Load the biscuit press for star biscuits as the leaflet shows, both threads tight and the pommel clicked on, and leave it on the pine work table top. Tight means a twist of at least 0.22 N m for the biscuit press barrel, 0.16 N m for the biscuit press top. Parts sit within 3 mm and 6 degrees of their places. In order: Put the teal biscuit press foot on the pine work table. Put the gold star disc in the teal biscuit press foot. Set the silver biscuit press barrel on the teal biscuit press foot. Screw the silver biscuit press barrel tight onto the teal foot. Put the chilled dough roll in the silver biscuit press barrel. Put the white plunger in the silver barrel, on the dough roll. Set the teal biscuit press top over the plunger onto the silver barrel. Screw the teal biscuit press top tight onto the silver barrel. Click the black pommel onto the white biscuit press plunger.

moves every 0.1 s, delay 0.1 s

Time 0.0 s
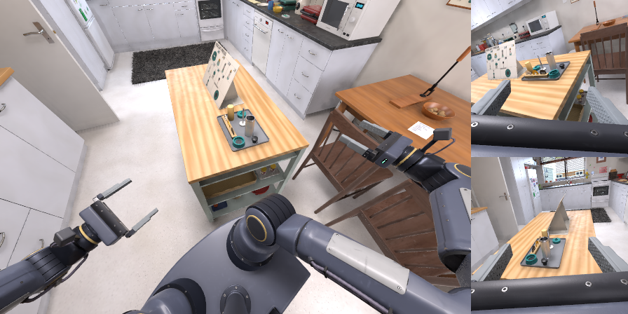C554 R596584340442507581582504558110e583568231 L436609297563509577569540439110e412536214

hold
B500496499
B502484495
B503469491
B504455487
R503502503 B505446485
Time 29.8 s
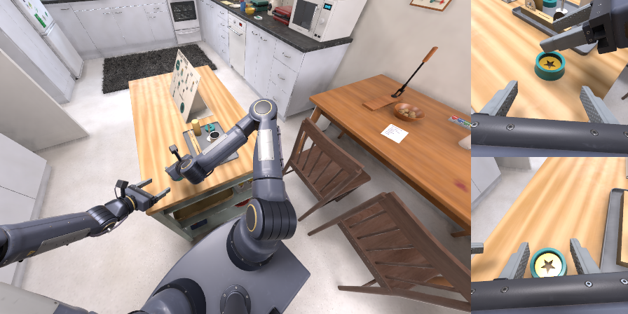C554 R435646351440560553566500575058e533586360 L424651326536553577590500457090e401550246

R546475531492506492500e554458470
R547476531492506491500e550462466
R546477531492506491500e543468465 L501500500
R547476532491506492500e539474465 L503502504502500499500
R546477530491506492500e532483470 L505506510504500498500
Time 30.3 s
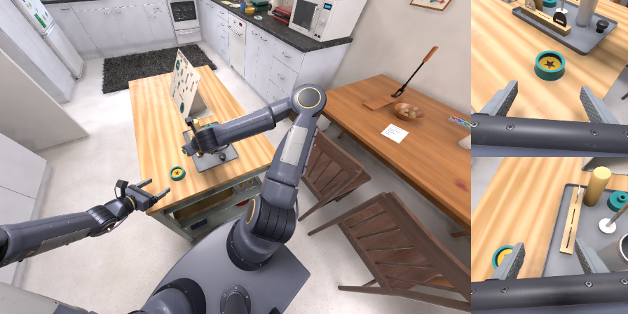C554 R460632368457576549574499567072e562563341 L424652326536553577590500457090e400551246

R543480527492505493500e525491478 L509511519506500497500
R539484525492505493500e519497485 L512515526508500497500
R531496519494504495500e513503494 L512513523507500497500
R520508512496503497500 L508509515505500498500
R511514506498502498500 L504503507503500499500
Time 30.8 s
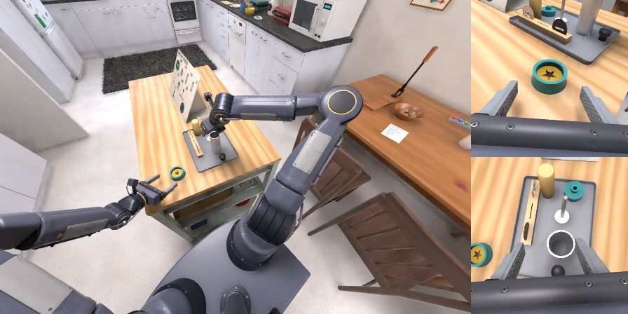C554 R479625381469586541579500561072e572562334 L429658336539542582590500457090e397562257

R504514502
R500509499
hold
hold
hold
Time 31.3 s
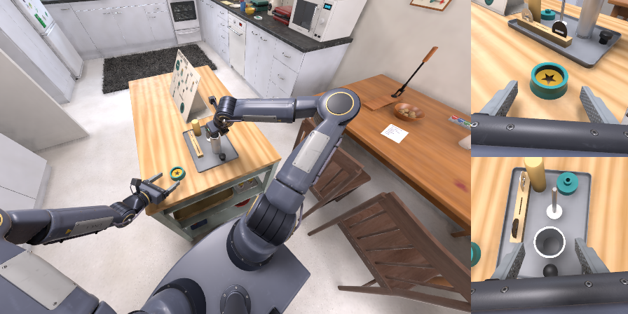C554 R481631382470587540580500560072e572564336 L430658338539541582590500457090e397563258

hold
hold
R500498498 L499500499
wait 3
R499505500500500500490 L503500504
R498511502 L505502509
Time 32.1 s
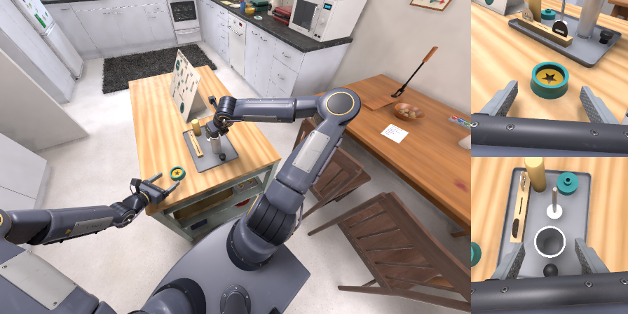C554 R481630382470587540580499560072e572563335 L429659338539541582590500457090e396563258

R497517503 L508503514
R497519504 L508504515500500500488
R497518503 L508503515
R498514502 L507503513
R499508500 L506502512
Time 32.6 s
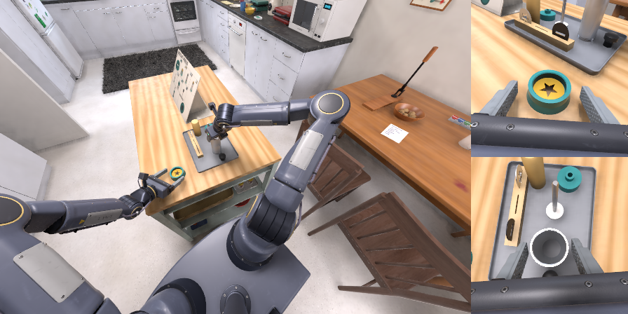C554 R480640384471587540580500560062e569568340 L434661346539541582590500457088e399567264

R499502499 L505502509
R500499499500499500500 L503501505
hold
hold
hold
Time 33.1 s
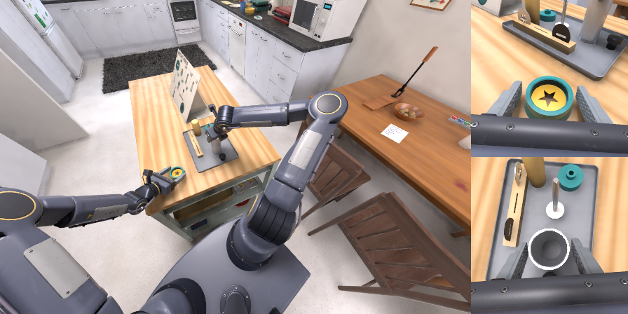C554 R479641385470587540580500560062e569569341 L435662349539541582590500457078e400568266

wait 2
R500499499500500500460 L500499499501499500460
R500499499500500500460 L500499499501499500460
R500499499500500500460 L501499498500500499460
L500499499500501500460
R500499498500500500460 L500499499500500500490
R500499498500500500490 L500499499500500500490
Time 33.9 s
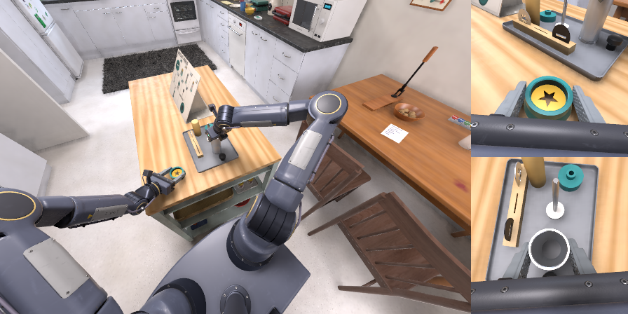C554 R479641385470587540580500560051e570569341 L435661349539540583590500457065e400568266

R500499499500500500490 L500499498500500500490
R500499499500500500490 L500499499
hold
hold
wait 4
R500492499e501500499
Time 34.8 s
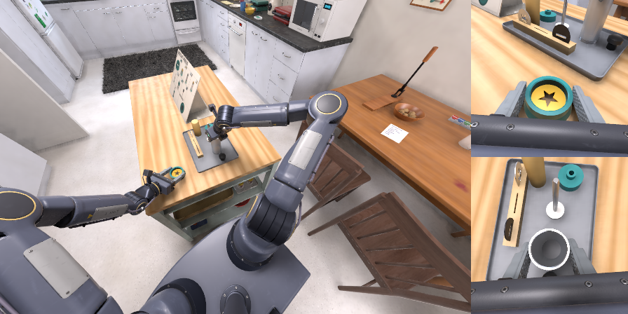C554 R479641385470587540580500560051e570569341 L435661349539541583590500457065e400568266

R500483499e501496496
R499469499e501490492
R499460498501499500500e501486489
R495459495501493500500e502491492
R489467491500485500500
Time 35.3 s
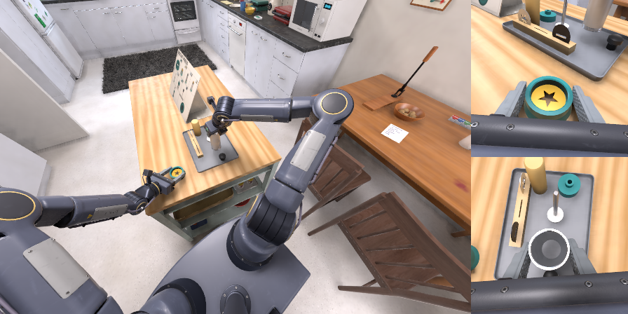C554 R479630385470587540579500561051e570565337 L435661349539541583590500457065e400568266

R482482486500474500500
R476494481500465500500
R472501478500460501500
R472503477500458501500
R472503476500457500500e482541530
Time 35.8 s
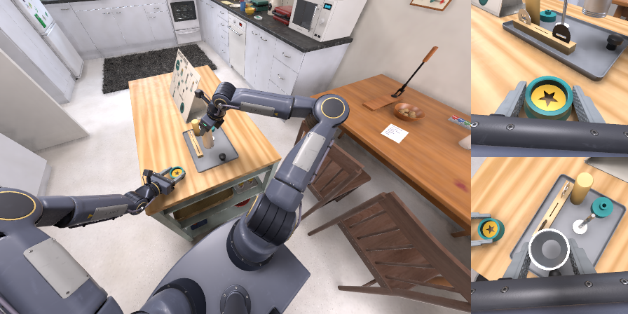C554 R468622376453587518535500594051e570577345 L435661349539541583590500457065e400568266

R473503476500456500500
R474503476501457500500
R475503476501457501500
R475503475500457500500
R477503477500458500500
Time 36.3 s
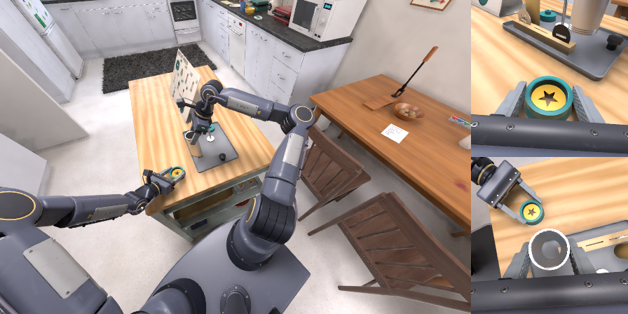C554 R455625364454586479459500591051e553593358 L435661349539541583590500457065e400568266

R477503477500457500500
R478503478501457501500
R478503478501457501500
R479503478500457500500
R480503480500458500500e441487493
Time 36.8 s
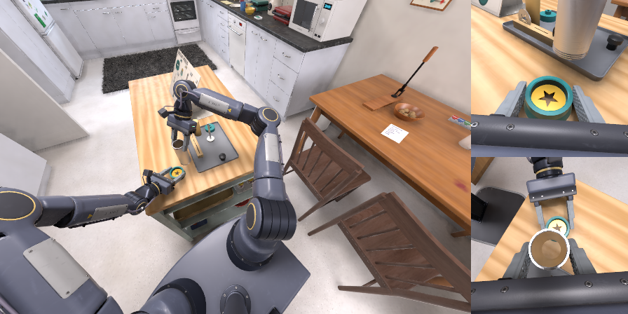C554 R443627353481586453407500536051e523598362 L435661349539541583590500457065e400568266

R481503482501461500500e447475487
R484503486501467501500e455479486
R488505489500475500500e464488487
R494509494500485500500e480496492
R498510497501493501500
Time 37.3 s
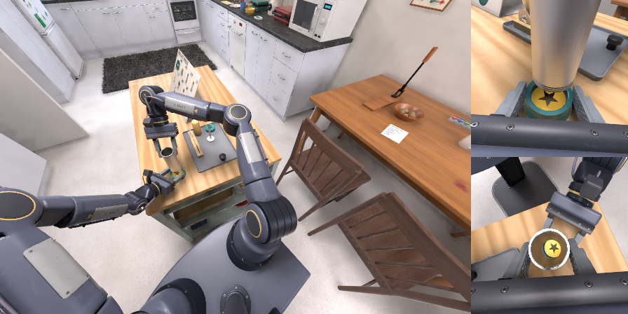C554 R435629347509586450402500482051e505590357 L435661349539541583590500457065e400568266

R500507499501498501500
hold
hold
hold
R500501499
R501504499
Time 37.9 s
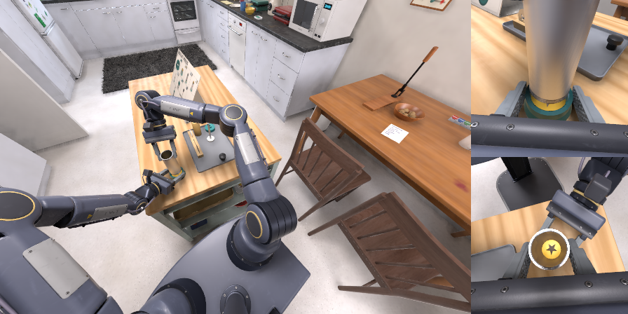C554 R434632346512587452403500475051e503590357 L435661349539541583590500457065e400568266

R501506499499500499500
R501506499
R500506499500500500500
R500505499
hold
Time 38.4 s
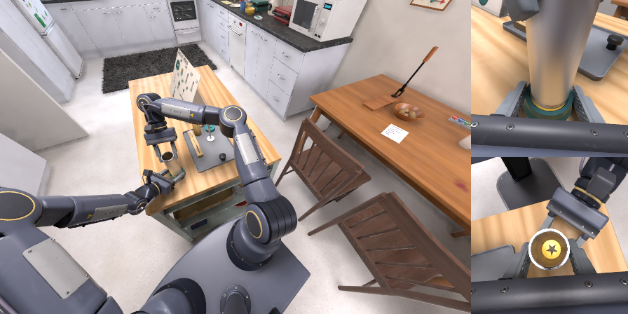C554 R434636346512586451403500475051e503592357 L435661349539541583590500457065e400568266

hold
R500501499500511500500
R500501499500524500500
R500501500500537500500
R500501500500545500500
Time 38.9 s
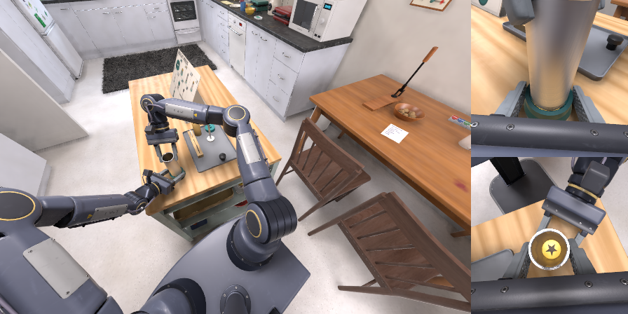C554 R434636346502586450400500496051e512591360 L435661349539541583590500457065e400568266

R499501500500550500500
R499501500500550500500
R499501501500549499500
R500501501500550499500
R500501501500549499500
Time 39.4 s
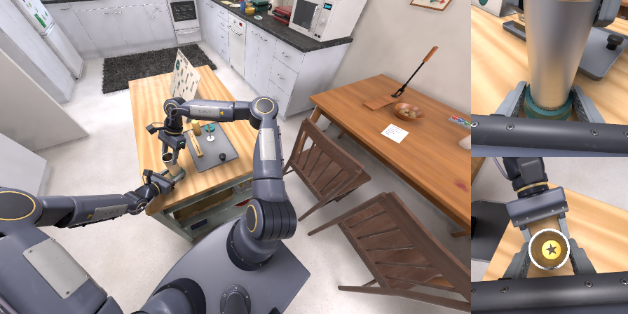C554 R433636346465586463427500568051e531584359 L435661349539541583590500457065e400568266

R501501501500550499500
R501501501500548499500
R501501500500546499500
R501501500500544499500
R502501500500543499500
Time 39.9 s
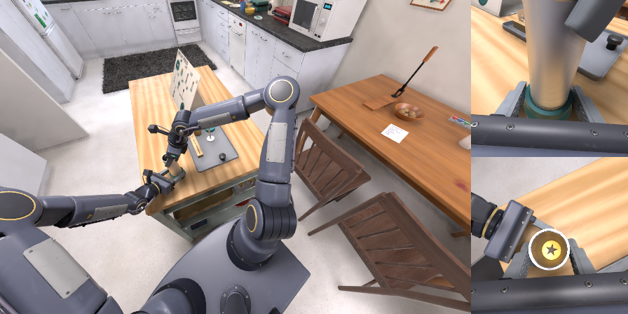C554 R433636347449586501502500600051e536559346 L435661349539541583590500457065e400568266

R502501500499542499500
R502501500499543499500e467483480
R502501500499545499500
R502501499499547499500
R502501499499546499500
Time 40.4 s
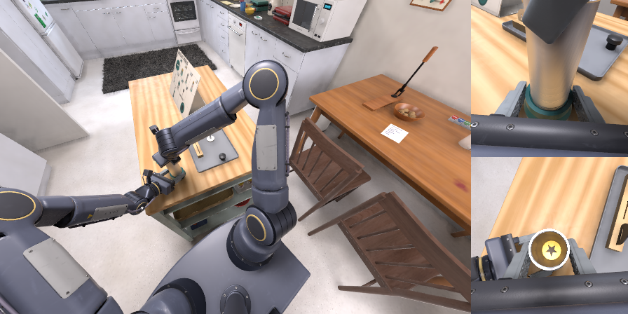C554 R433636348467586539577500564051e517545331 L435661349539541583590500457065e400568266

R502501499499541500500
R502501498499530500514
R502501498499516500509
hold
hold
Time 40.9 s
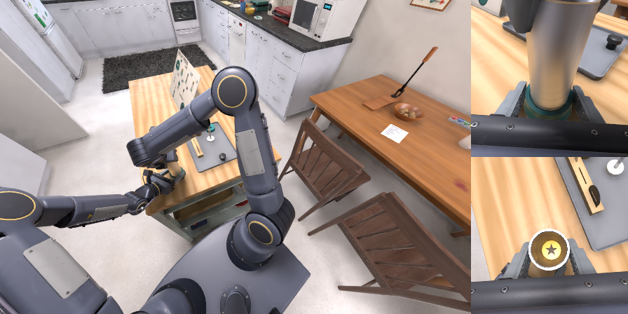C554 R434637348492586550599500517056e506546328 L435661349539541583590500457065e400568266

hold
R500499499
R500499499499496500500
R500498499497485499500
R500498499495473498500
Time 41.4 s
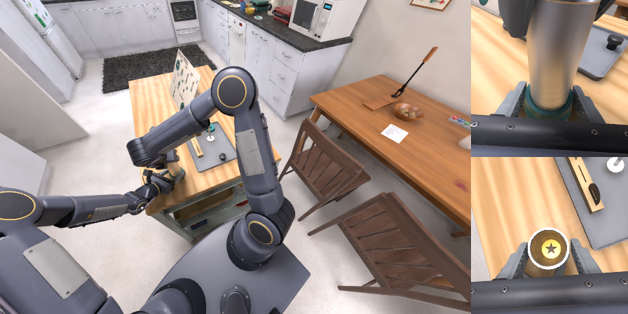C554 R434637348490587548598500521060e508546329 L435661349539541583590500457065e400568266

R500499499493462497500
R500500498492455496500e534510522
R500499499493453494500e531519528
R500499499494453493500
R500499498496451492500
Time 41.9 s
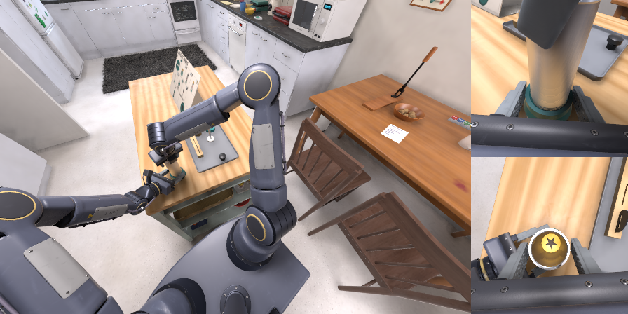C554 R434637347472593525566499575060e521549337 L435661349539541583590500457065e400568266

R501499498497448491500
R501500498499446489500
R501500499500447489500
R500500498502447490500
R501499498504447491500
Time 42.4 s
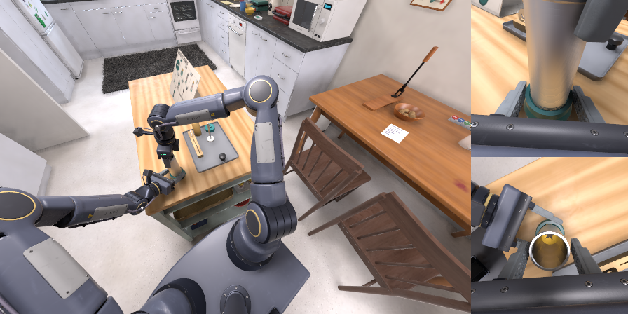C554 R434636347480598496481500598060e522563349 L435661349539541583590500457065e400568266

R501499499507447492500
R501499499508448493500
R501500499508447495500
R500500499506447497500
R500499500504447499500e495513506
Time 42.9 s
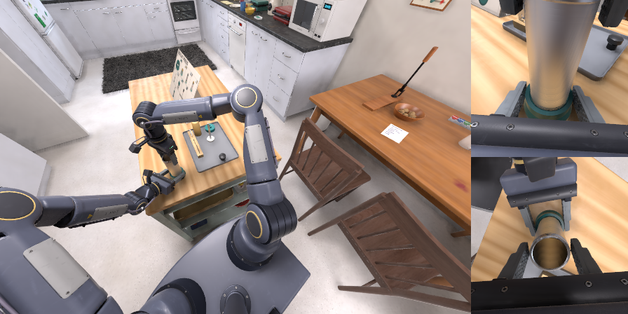C554 R434636347499600498405499532060e513571352 L435661349539541583590500457065e400568266

R500499500501449500500
R501499499500447500500
R501500499500448500500
R501499499500448500500
R500500499500448500500
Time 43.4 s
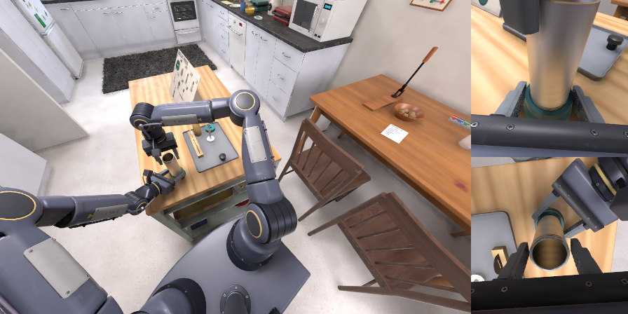C554 R434636347500600499413500450060e512576354 L435662349539541583590500457065e400568266

R500499499501454500500
R500499499501464500500
R501499499500478500500
R501500499500491500500
hold
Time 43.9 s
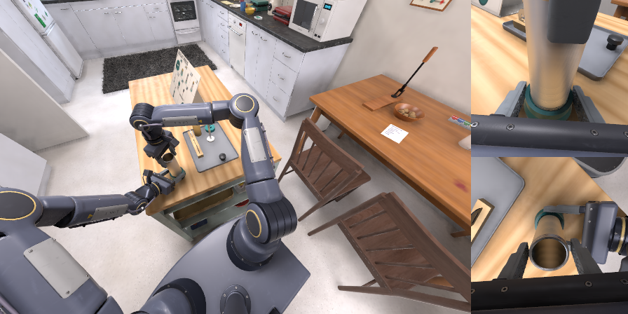C554 R434636347500600500468500405060e512580356 L435662349539541583590500457065e400568266

hold
R500499499500500500460
R500499499500500500460
R500499499500500500460
hold
R501499500500500500460
R501499499500500500490
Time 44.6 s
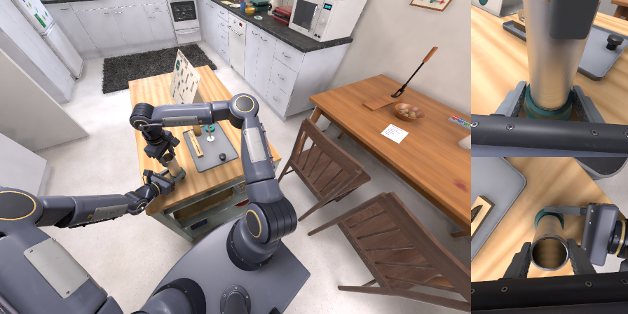C554 R434637347500600500469500405050e512580356 L435662349539541583590500457065e400568266

R501499499500501500490
R500499499500511500490
R500499499500524500500e499499499
R500499499500538500500
R500500499500548500500
R500500499500553500500
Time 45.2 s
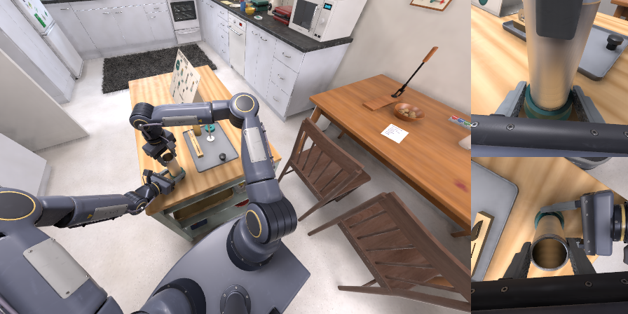C554 R434636347500600500442500419050e512579355 L435661349539541583590500457065e400568266

R500500499500553500500
R500500499500554500500
R501500499500555500500e500492496
R501500499500554500500
R501500499500554500500
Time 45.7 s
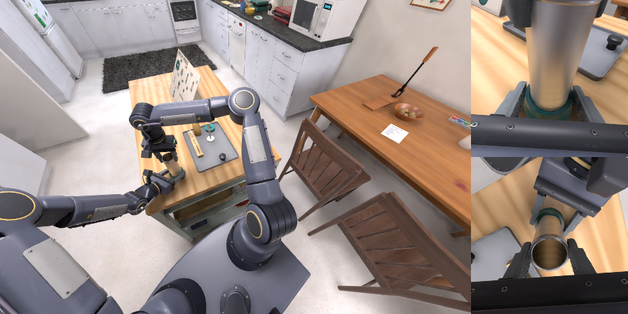C554 R434636347500600500400500502050e512573353 L435661349539541583590500457065e400568266

R500499499500554500500
R500499499500554500500
R500499499500554500500
R501500499500553500500
R501500499500554500500
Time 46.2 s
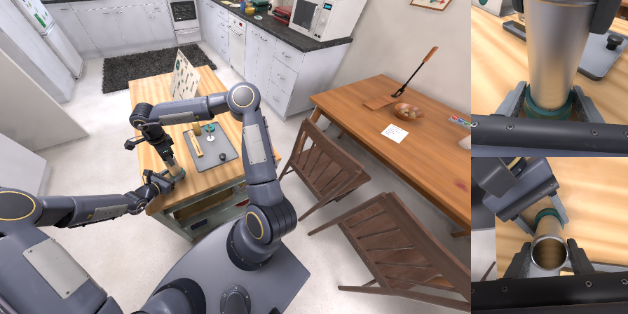C554 R434637347500600500453500588050e512565348 L435661349539541583590500457065e400568266

R501500499500555500500
R500499499500555500500
R500499499500555500500
R500499499500554500500e496493493
R501500499500554500500
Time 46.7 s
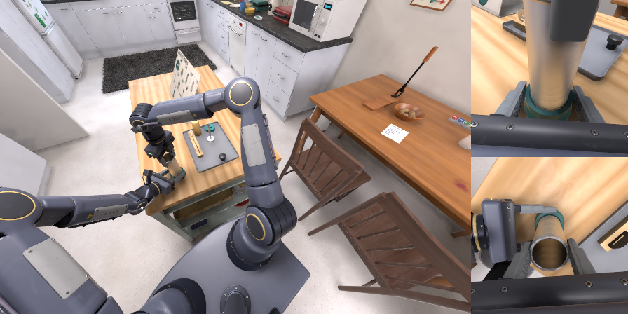C554 R434637347500600500547500588050e510559344 L435661349539541583590500457065e400568266

R501500499500555500500
R501500499500555500500
R500500499500554500500
R500500499500555500500
R500499499500555500500
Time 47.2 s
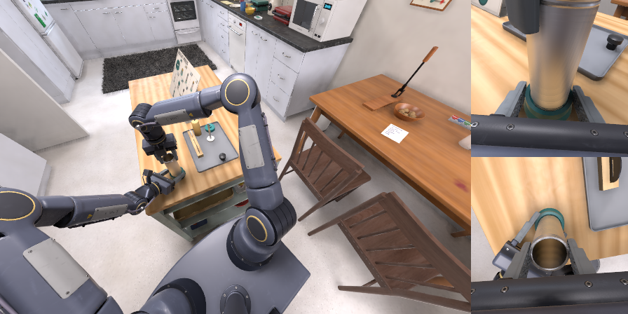C554 R434637347500600501599500510050e508554339 L435661349539541583590500457065e400568266

R500499499500554500500
R500499499500554500500
R501499499500553500500
R501499499500548501500
R501499499500538501514
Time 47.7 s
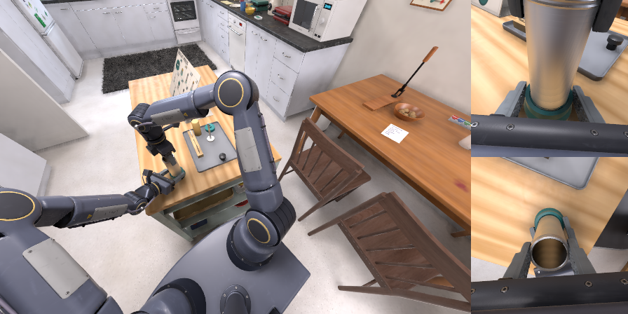C554 R434637347501600500566500425050e506550333 L435661349539541583590500457065e400568266

R500499499500524500510
hold
hold
hold
hold
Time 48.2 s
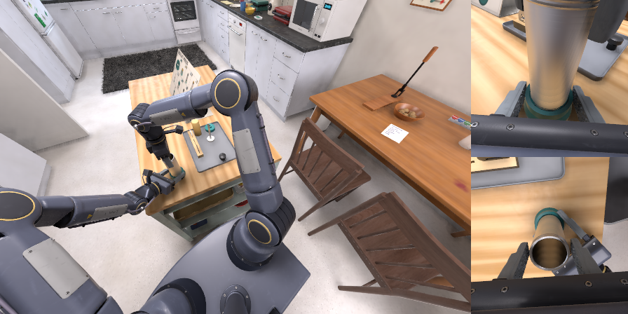C554 R434637347500600500542500409060e505549332 L435661349539541583590500457065e400568266

R501500499
R501500499500490500500
R501499499500477500500
R501499499500462500500
R501500500500452500500
R500500499500447500500
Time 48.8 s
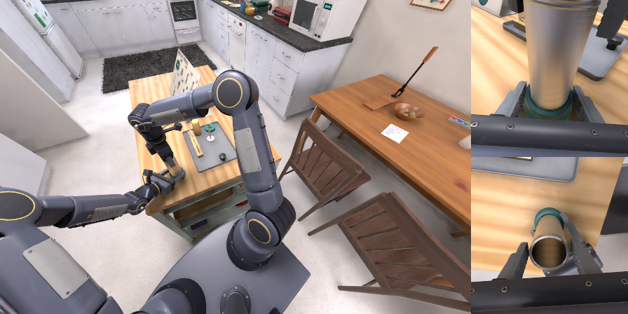C554 R434637347500600500573500432060e507551335 L435661349539541583590500457065e400568266

R500499500500446501500
R501499499500447500500
R501500499500446500500
R500500499500446500500
R501499500500446500500
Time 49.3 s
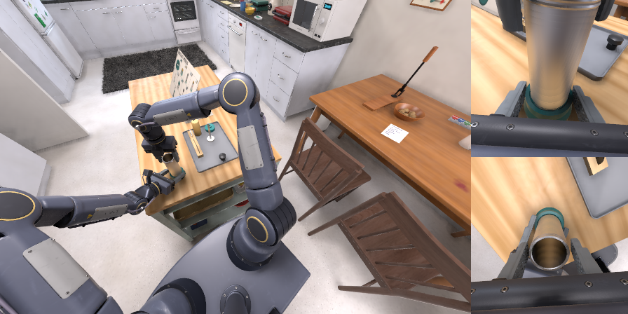C554 R434637347500600500597500523060e509556340 L435661349539541583590500457065e400568266

R500499499500446500500
R500499499500445501500
R500499499500445501500
R501499499500446500500
R501500499500447500500e502515512
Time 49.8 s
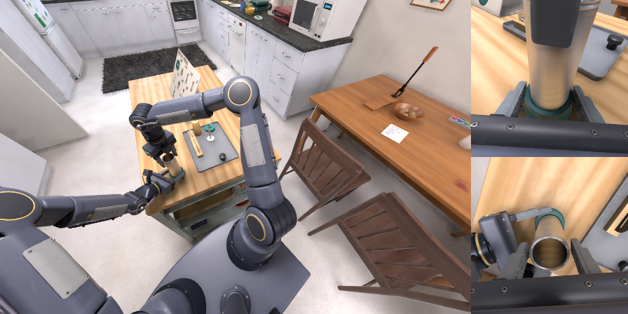C554 R434637347500600500536500593060e511561345 L435661349539541583590500457065e400568266

R500500499500446500500
R501500499500446500500
R500499499500445500500
R501499499500446500500
R500499500500446500500
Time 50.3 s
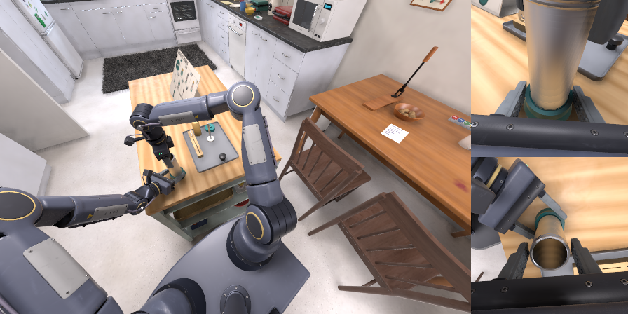C554 R434637347500600500443500582060e512568350 L435661349539541583590500457065e400568266

R501500499500447500500
R500500499500446500500
R501499499500445500500
R500499499500446500500
R501499499500446500500
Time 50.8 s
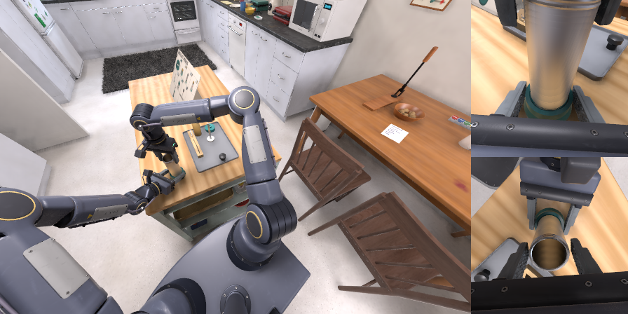C554 R434637347500600500400500500060e512573353 L435661349539541583590500457065e400568266

R500500499500445500500e499515507
R501500499500445500500
R500500499500446500500
R501499499500452500500
R500499499500462500500
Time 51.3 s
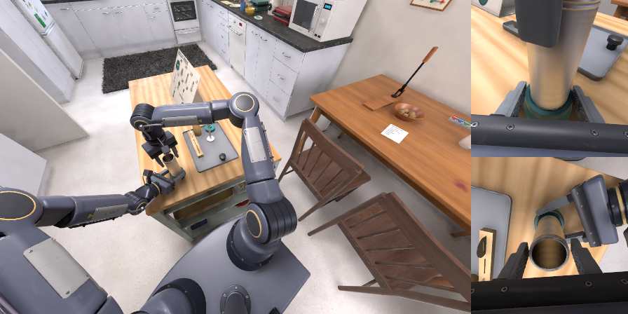C554 R434637347500600499436500423060e512579355 L435661349539541583590500457065e400568266

R501499499500477500500
R500499499501490500500
hold
hold
R501499499500500500460
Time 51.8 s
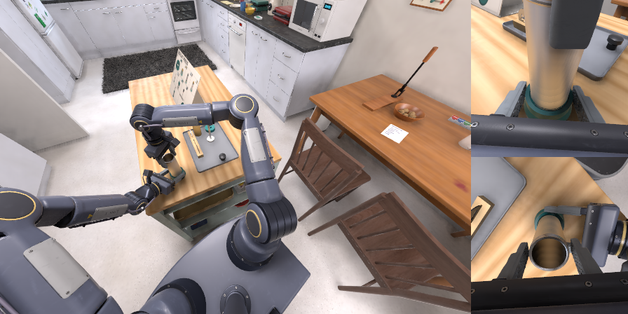C554 R434637347500600500469500405060e511580356 L435661349539541583590500457065e400568266

R501499499500500500460
R500499499500500500460
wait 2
R501500499500500500490
R501500499500501500490
R501500499500511500490
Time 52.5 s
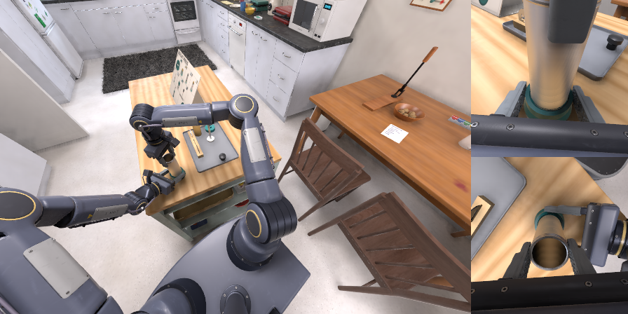C554 R434637347500600500469500405050e511580356 L435661349539541583590500457065e400568266

R500500499500524500500
R500500499500538500500e500496498
R500500499500548500500
R501500499500552501500
R501500499500554500500
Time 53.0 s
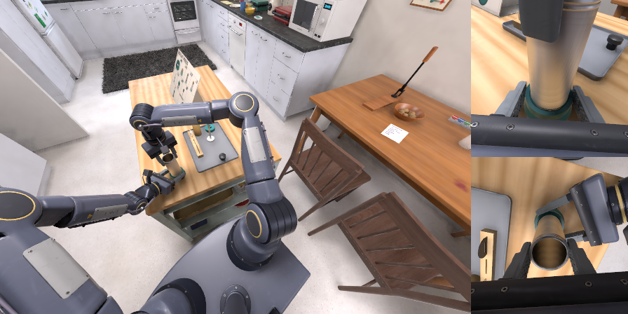C554 R434637347500600500416500446050e512577355 L435661349539541583590500457065e400568266

R500500499500554500500
R500500499500555500500e499492496
R500500499500554500500
R500500499500554500500
R500500499500554500500
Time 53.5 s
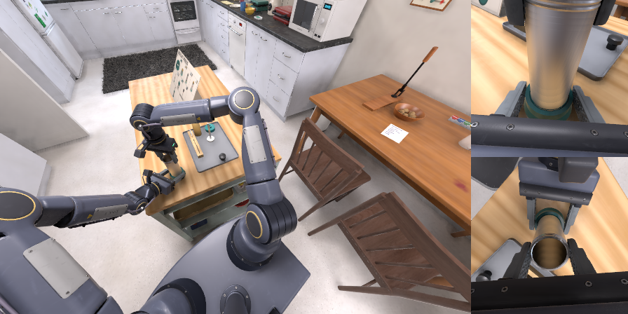C554 R434637347500600500405500530050e512572353 L435661349539541583590500457065e400568266

R500500499500555500500
R500500499500554500500
R500500499501554500500
R500500499501553500500
R501500499500554500500
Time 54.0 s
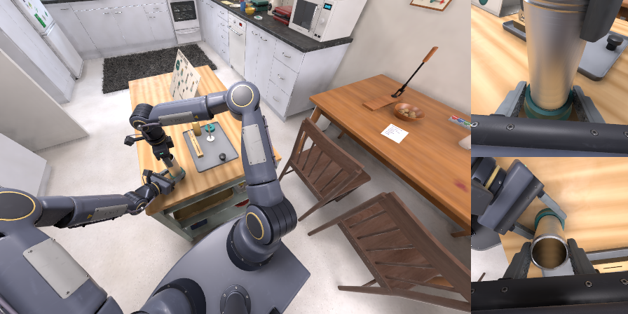C554 R434637347500600500471500596050e511566349 L435661349539540583590500457065e400568266

R501500499500555500500
R500500499500554500500
R500500499500555500500e496493493
R500500499500555500500
R500500499500554500500
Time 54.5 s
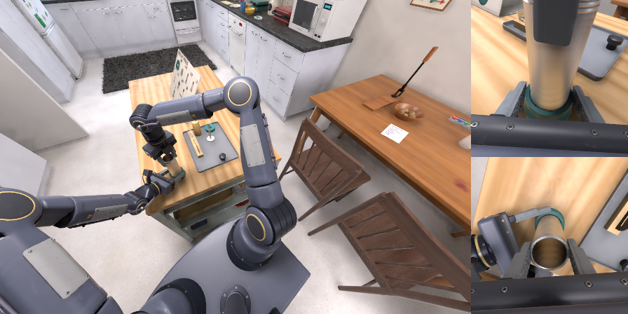C554 R434637347500600500571500571050e510559343 L435661349539541583590500457065e400568266

R500500499500554500500
R500500499500555500500
R500500499500553500500
R500500499500554500500
R501500499500554500500
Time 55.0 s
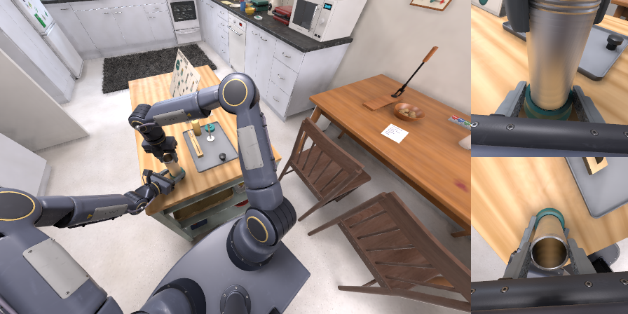C554 R434637347500600500600500492050e508555339 L435661349539541583590500457065e400568266

R501500499500555500500
R501500499500554500500
R500500499500548500500
R500500499500537500514
R501500499500523500510
